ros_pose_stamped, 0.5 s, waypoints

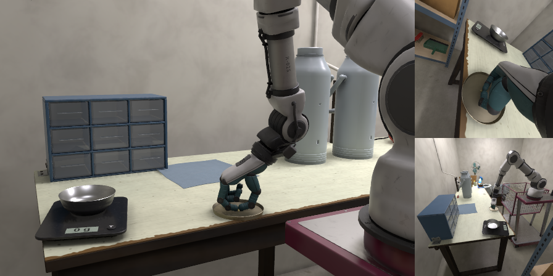R 254 -593 -1, 0 0 -100, 91 -42 0, 0, tips 17 37 105, 19 52 106, 6 43 71, -10 40 64. Camera 684 160 326, -42 -89 -17, -91 42 0
pose: {position: {x: 0.2536, y: -0.5930, z: -0.0013}, orientation: {x: 0.844, y: 0.537, z: 0.000, w: 0.001}}
gripper: {position: 0.0000}
thumb: {thumb_x: 0.0174, thumb_y: 0.0368, thumb_z: 0.1054}
index: {index_x: 0.0193, index_y: 0.0520, index_z: 0.1064}
middle: {middle_x: 0.0064, middle_y: 0.0433, middle_z: 0.0713}
ring: {ring_x: -0.0099, ring_y: 0.0403, ring_z: 0.0635}

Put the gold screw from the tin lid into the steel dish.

pose: {position: {x: 0.2537, y: -0.5927, z: 0.0103}, orientation: {x: 0.844, y: 0.537, z: 0.000, w: 0.001}}
thumb: {thumb_x: 0.0174, thumb_y: 0.0398, thumb_z: 0.1044}
index: {index_x: 0.0202, index_y: 0.0479, index_z: 0.1053}
middle: {middle_x: 0.0065, middle_y: 0.0433, middle_z: 0.0657}
ring: {ring_x: -0.0099, ring_y: 0.0403, ring_z: 0.0587}
